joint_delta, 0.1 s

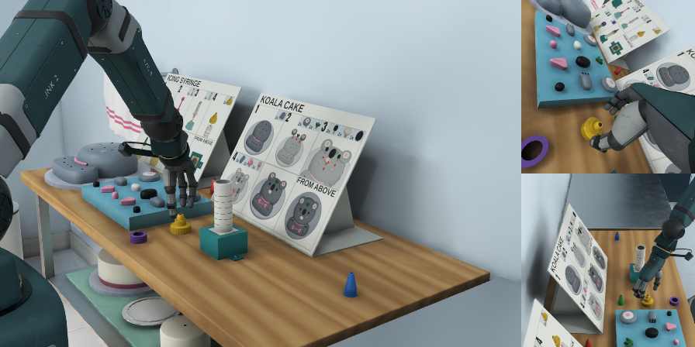R joints -34 45 88 10 0, 606 381 858, 0 0 -100, 84 55 0, 56, tips 15 11 124, 21 82 126, 4 82 125. Torso joints 587. Base. Camera -116 -687 1285, 64 72 -27, 75 -66 1

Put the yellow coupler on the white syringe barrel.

R500528499472497501t500500500i500500500m500501500 B500500500
